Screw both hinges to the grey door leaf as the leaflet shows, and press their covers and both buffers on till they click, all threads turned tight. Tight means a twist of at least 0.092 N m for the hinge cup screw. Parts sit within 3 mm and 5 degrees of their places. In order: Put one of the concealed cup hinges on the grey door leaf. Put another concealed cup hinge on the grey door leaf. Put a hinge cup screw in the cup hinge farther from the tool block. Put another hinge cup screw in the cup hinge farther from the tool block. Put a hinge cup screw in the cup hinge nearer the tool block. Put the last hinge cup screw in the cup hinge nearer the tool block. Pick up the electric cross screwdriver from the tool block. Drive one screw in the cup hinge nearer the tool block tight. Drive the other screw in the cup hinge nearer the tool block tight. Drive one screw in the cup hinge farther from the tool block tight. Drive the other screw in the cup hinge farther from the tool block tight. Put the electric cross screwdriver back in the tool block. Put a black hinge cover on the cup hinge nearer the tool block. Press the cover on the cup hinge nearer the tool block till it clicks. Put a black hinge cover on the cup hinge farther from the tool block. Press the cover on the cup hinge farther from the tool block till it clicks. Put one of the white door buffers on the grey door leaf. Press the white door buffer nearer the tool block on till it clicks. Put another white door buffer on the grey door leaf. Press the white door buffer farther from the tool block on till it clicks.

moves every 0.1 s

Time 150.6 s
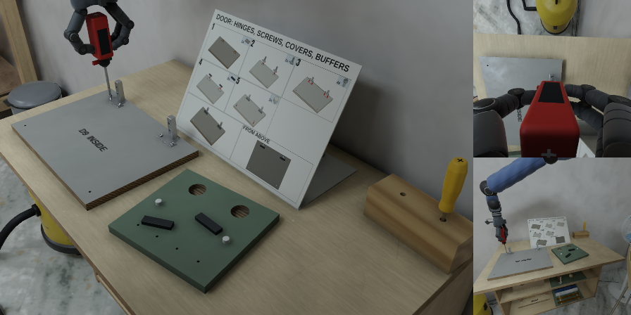C536 R410632539498600498576502564036t500469658i515527659m485527659e456497450

R498504498
hold
hold
hold
hold
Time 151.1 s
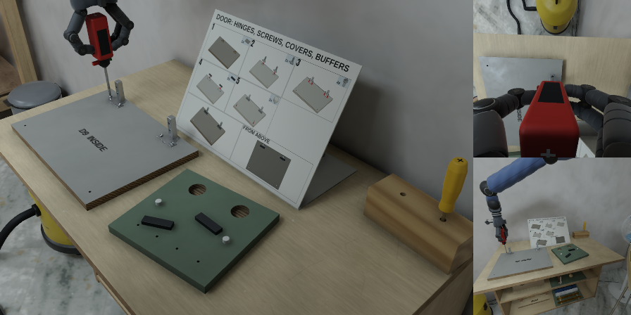C536 R410632539499600498576502564036t500469658i515527659m485527659e456497450

R499503498
hold
R499503498
hold
R499503499
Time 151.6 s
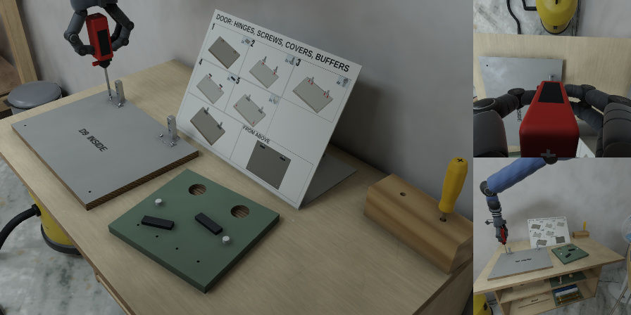C536 R410632539499600498576502564036t500469658i515527659m485527659e456497450

hold
hold
R499503498
hold
R499503498
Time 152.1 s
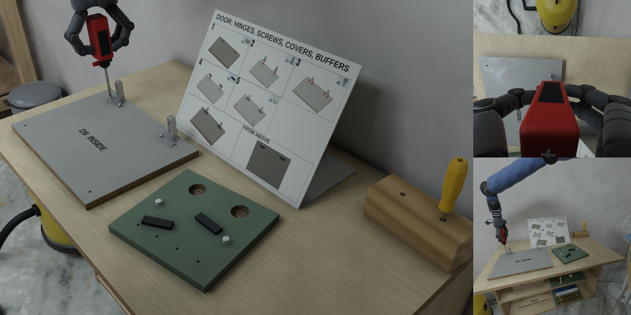C536 R410633539498600498576502564036t500469658i515527659m485527659e456498450

hold
hold
Rt500516494i500487496
R498503498
hold
